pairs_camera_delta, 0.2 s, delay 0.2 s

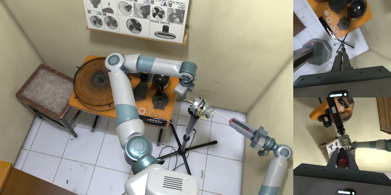R 431 124 1332, -81 -52 28, -54 44 -72, 29. L 190 -4 1410, 3 44 90, 59 -74 34, 7. Base. Camera 2259, -3 -44 -90

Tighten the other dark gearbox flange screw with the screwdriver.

R: position x=+2 y=+1 z=+2 rotation rx=+50.3 ry=+31.8 rz=-17.2 grip=-10 | L: position x=+0 y=+0 z=+0 rotation rx=+0.1 ry=+0.0 rz=-0.1 grip=-7 | base forward=+0 left=+0 turn_left=+0.0
